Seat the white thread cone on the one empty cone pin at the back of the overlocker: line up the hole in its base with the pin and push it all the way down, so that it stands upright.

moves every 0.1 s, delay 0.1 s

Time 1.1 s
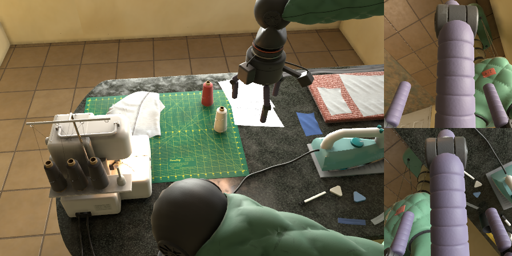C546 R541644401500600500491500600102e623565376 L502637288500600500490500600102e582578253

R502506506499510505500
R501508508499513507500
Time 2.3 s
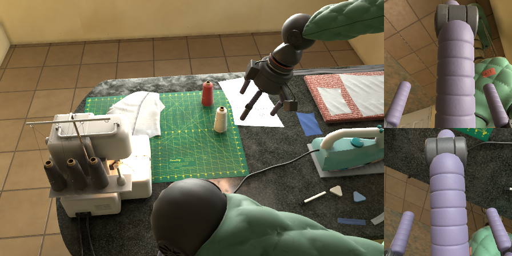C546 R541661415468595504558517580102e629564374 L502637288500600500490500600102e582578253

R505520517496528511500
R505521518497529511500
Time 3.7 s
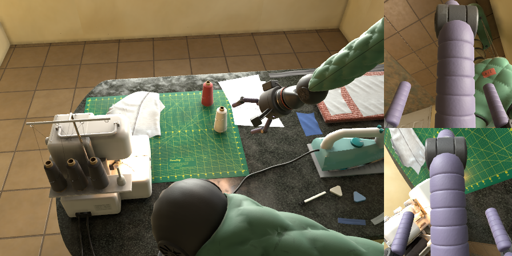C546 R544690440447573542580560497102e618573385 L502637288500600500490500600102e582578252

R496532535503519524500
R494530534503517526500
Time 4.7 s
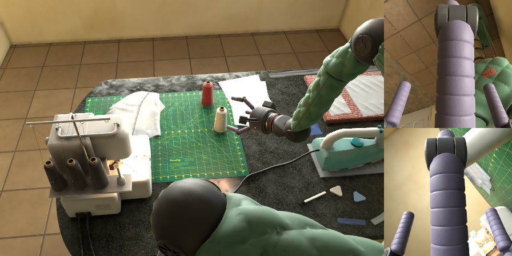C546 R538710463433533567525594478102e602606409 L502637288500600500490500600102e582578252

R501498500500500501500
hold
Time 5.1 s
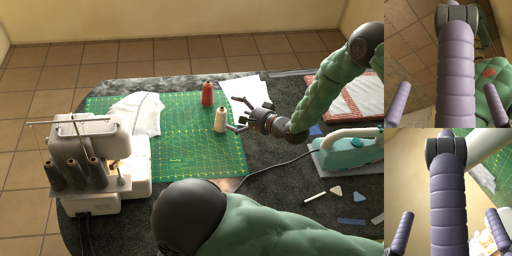C546 R538711464433531567522595478102e601608410 L502637288500600500490500600102e582578252

R492505508500500500481
R485511514
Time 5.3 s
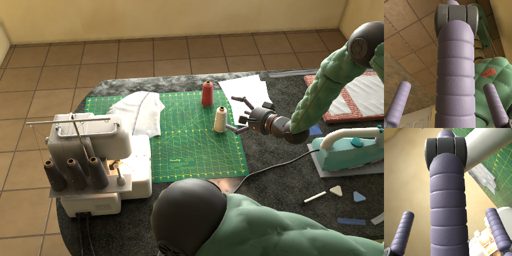C546 R538711464433531567522595478102e601608410 L502637288500600500490500600102e582578252

R481514518501500500471
R480514520
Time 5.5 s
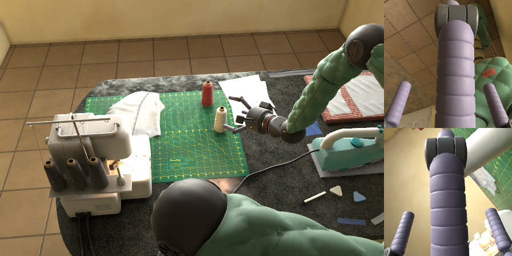C546 R535713467433531567522595478102e600611411 L502637288500600500490500600102e582578252

R482513518500501500466
R486509514
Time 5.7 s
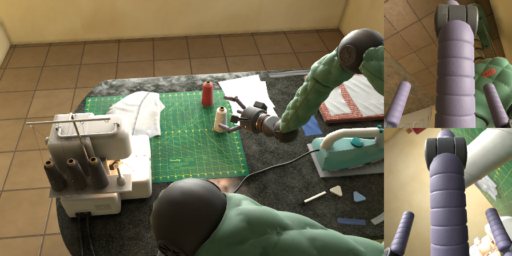C546 R531716471433531567522595479102e597615413 L502637288500600500490500600102e582578252

R490504510500500500500
R495501505
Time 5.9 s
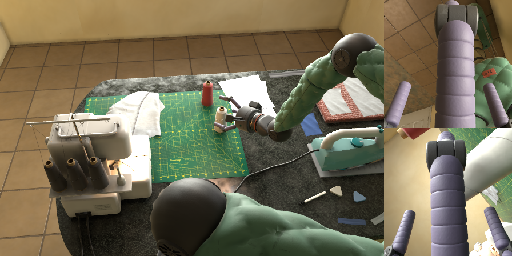C546 R528718474433531568522595478093e596618414 L502637288500600500490500600102e582578252

R498499502500500500460
R500497500500500500463
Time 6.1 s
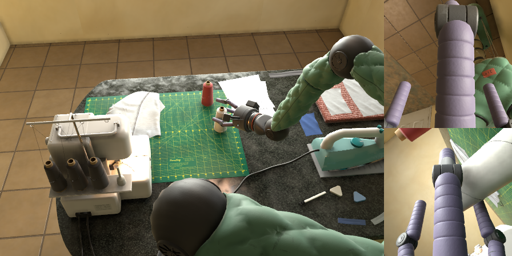C546 R527719475433531568522595478068e595619414 L502637288500600500490500600102e582578252

R501496499
hold
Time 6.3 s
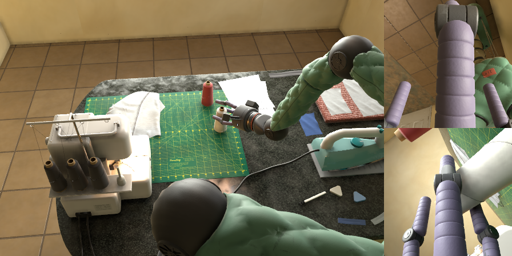C546 R527719475433531568522595478053e595619414 L502637288500600500490500600102e582578252

hold
hold
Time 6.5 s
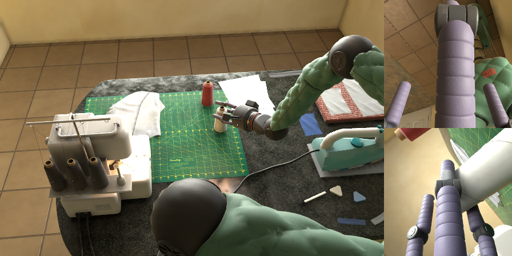C546 R527719475433531567522595478043e595619414 L502637288500600500490500600102e582578252

hold
R501497499
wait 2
R501497499
R502495498
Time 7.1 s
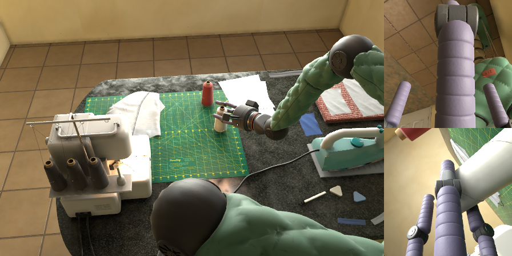C546 R527719475433531567522595478042e595619414 L502637288500600500490500600102e582578252

hold
hold
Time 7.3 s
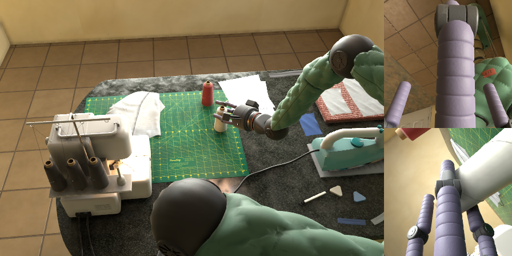C546 R527718475433531567522595478042e595618414 L502637288500600500490500600102e582578252

hold
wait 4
R501490498
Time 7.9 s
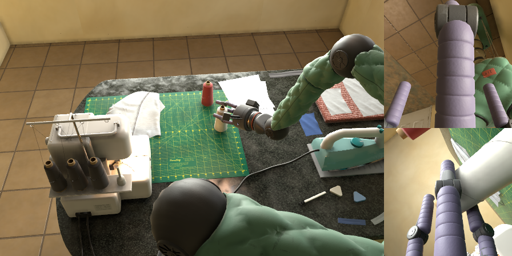C546 R527718475433531567522595478042e595618414 L502637288500600500490500600102e582578252

R500482497
R497472493
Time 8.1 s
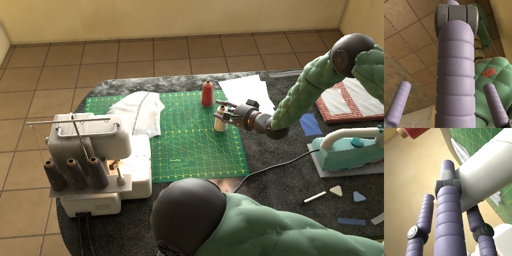C546 R527717475433531568522595478042e595618414 L502637288500600500490500600102e582578252

R494465487
R489457479500499500500
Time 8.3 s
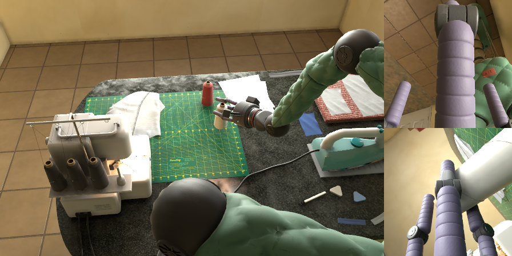C546 R526712474433531567522595478042e596614412 L502637288500600500490500600102e582578252

R484453470500497500500
R480453463500496500500
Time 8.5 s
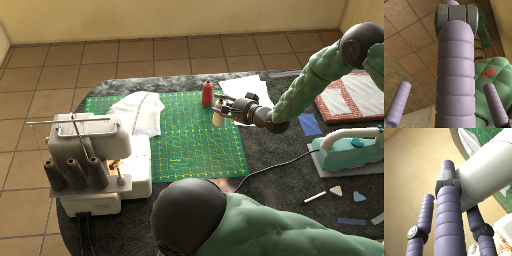C546 R524705470433531567522595478042e596608409 L502637288500600500490500600102e582578252

R477454459501495500500
R474457456501495500500
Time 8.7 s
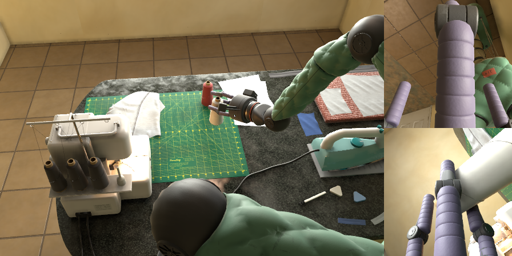C546 R520697463431531565523595479042e597601405 L502637288500600500490500600102e582578252

R473460453500495500500
R472463451500495500500
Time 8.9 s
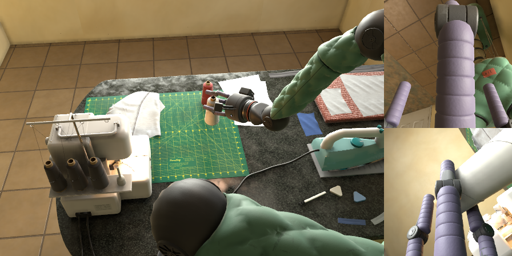C546 R515690456429531564524595480042e598595400 L502637288500600500490500600102e582578252

R471465450500495500500
R470467450500495501500
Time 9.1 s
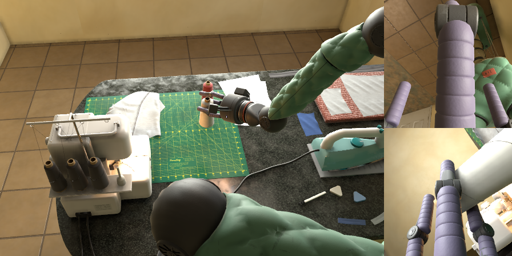C546 R510684447428531561525595481042e598591395 L502637288500600500490500600102e582578252

R469468449500495501500
R469471448500495500500
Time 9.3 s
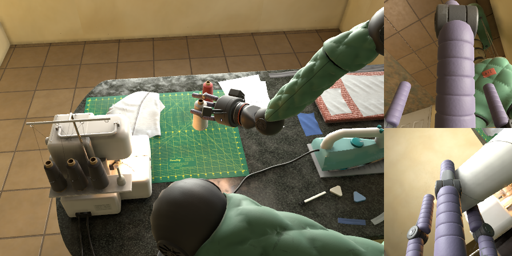C546 R505678438426531559525595481042e598587391 L502637288500600500490500600102e582578252

R469472447500495500500
R468474447500495500500
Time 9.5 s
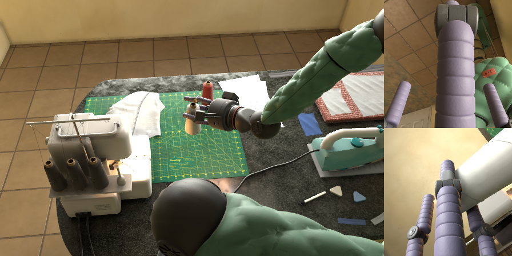C546 R499674429424531557526595482042e597584387 L502637288500600500490500600102e582578252

R467475446500495500500
R467478446501494500500
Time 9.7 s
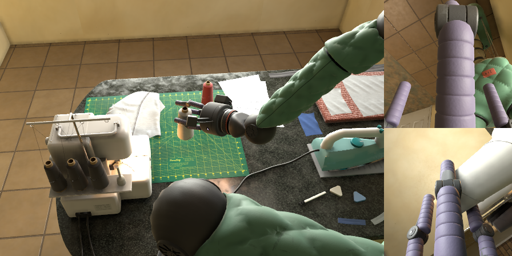C546 R495670422423531556526595482042e597583384 L502637288500600500490500600102e582578252

R466480445501494500500
R466482446500495501500
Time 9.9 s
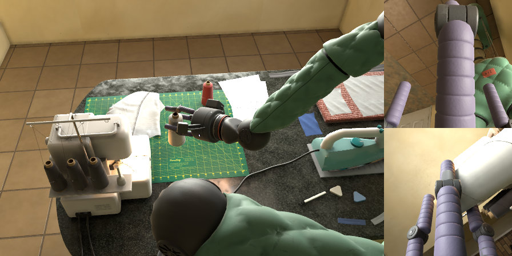C546 R489667413422531553527595483042e595581381 L502637288500600500490500600102e582578252

R466483445500495501500
R467486448500496500500
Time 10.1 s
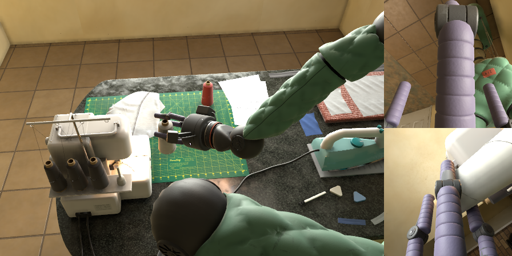C546 R481663401420531551527595485042e592581378 L502637288500600500490500600102e582578252

R468489450500496500500
R472492457
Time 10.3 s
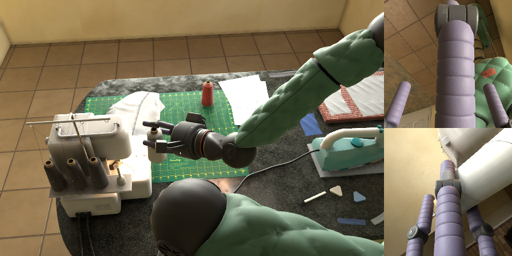C546 R475661392418531549528595485042e589581374 L502637288500600500490500600102e582578252

R477494464
R484496474
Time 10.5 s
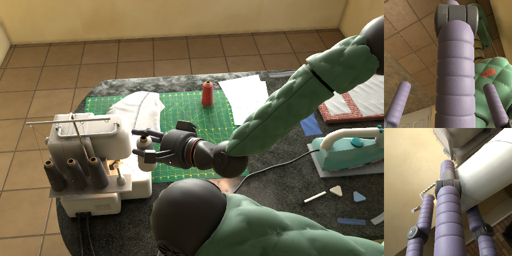C546 R471660386418531548528595486042e585582371 L502637288500600500490500600102e583578252

R490496482
R496497490
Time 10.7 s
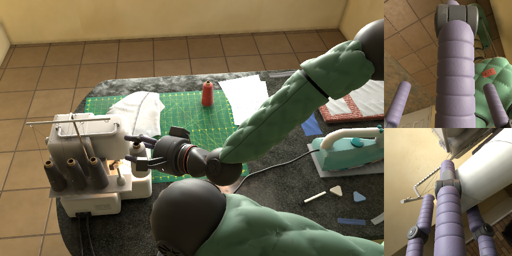C546 R467660381418531547528595486042e582583369 L502637288500600500490500600102e583578252

hold
hold
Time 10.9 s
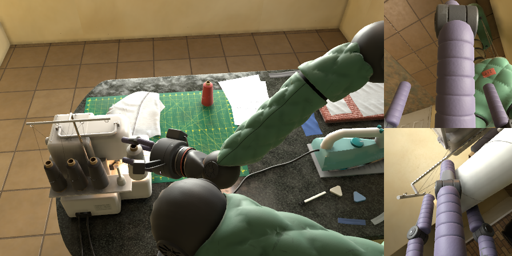C546 R466660379418531547528595486042e581583368 L502637288500600500490500600102e583578252

hold
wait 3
R502499499
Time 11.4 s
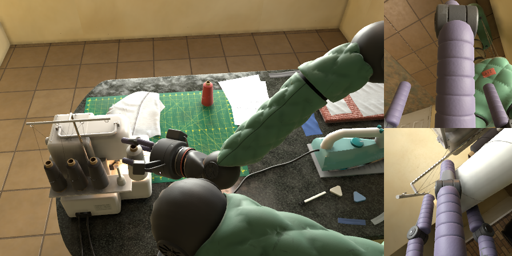C546 R466660379418531547528595486042e581584368 L502637288500600500490500600102e583578252

hold
hold
hold
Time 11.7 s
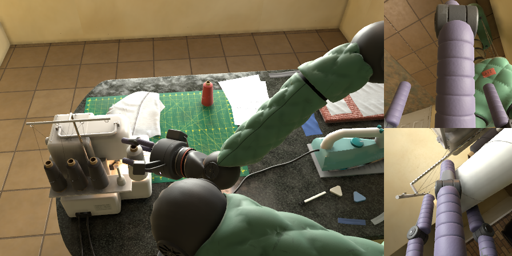C546 R466660379418531547528595486042e581584368 L502637288500600500490500600102e583578252

hold
hold
R501497499
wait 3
R496498502
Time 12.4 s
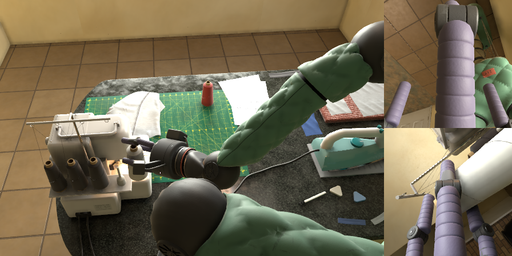C546 R466660379418531547528595486042e581584368 L502637288500600500490500600102e583578252

R489498506
R480498510
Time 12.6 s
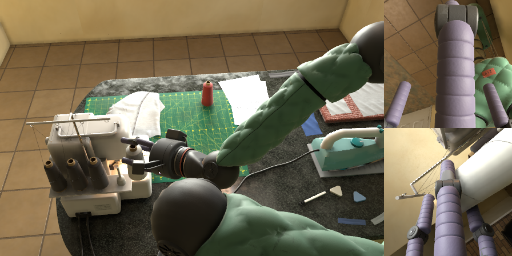C546 R465660380418531547528595486042e580584368 L502637288500600500490500600102e583578252

R474498513
R473499514
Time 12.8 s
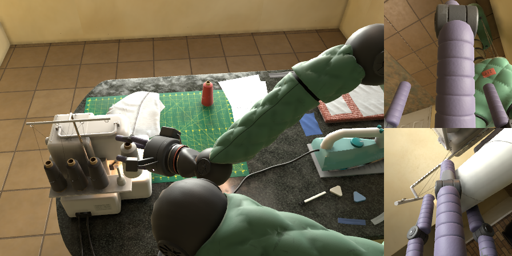C546 R461660382418531547528595486042e579585368 L502637288500600500490500600102e583578252

R475499513
R481501510
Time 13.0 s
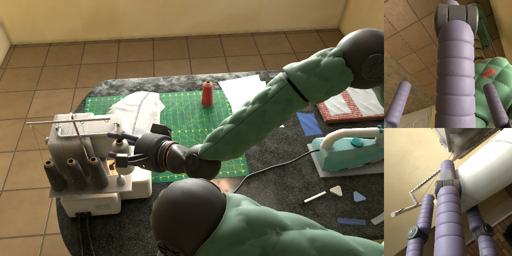C546 R455660385418531547528595486042e576587369 L502637288500600500490500600102e583578252

R487504507
R493509504
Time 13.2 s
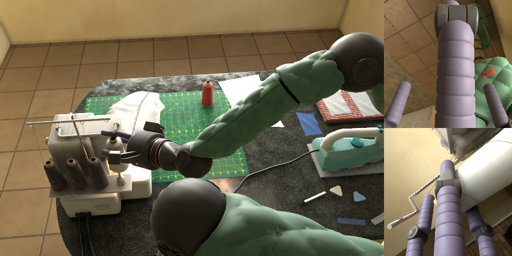C546 R452661386418531547528595485042e573589369 L502637288500600500490500600102e583578252

R497514502
R500521500
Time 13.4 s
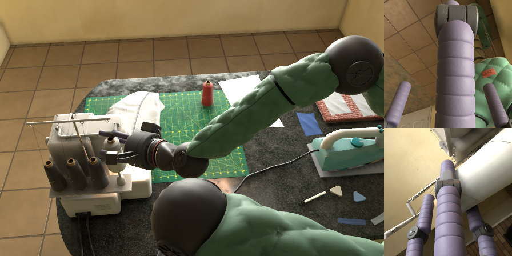C546 R450663387418531547528595486042e571591369 L502637288500600500490500600102e583578252

R501525499500500500500
R502526499
